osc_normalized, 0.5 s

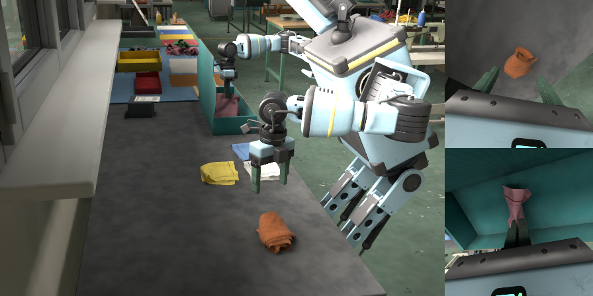R 409 -501 108, 1 12 -99, 0 -99 -12, 3. L 483 464 161, 0 1 -100, -92 -40 0, 80. Base. Camera 801 1470 710, -17 -90 -40, -98 18 2

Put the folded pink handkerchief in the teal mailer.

[-0.003, -0.256, -0.153, 0.240, 0.004, 0.004, 1.00, 0.000, 0.000, 0.000, 0.000, 0.000, 0.000, -0.45, 0.000, 0.000, 0.000]
